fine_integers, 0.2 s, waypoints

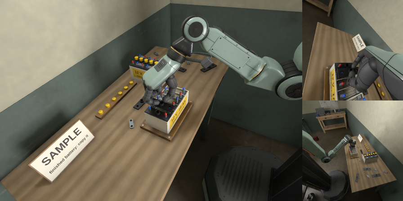R 502 218 114, 0 4 -100, 62 79 3, 4, tips 23 38 129, 24 70 131, 8 53 79, -14 50 71. Base. Camera 279 571 539, 42 -58 -70, -85 -52 -9
50168,21756,11425,-10219,-29588,-592,380,2259,3829,12870,2424,6960,13099,817,5277,7945,-1355,5019,7085,0,0,0

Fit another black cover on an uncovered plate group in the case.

50100,21691,10816,-10233,-29584,-594,0,2303,4212,12693,2485,6635,12921,818,5281,7918,-1359,5048,7014,1,0,-1
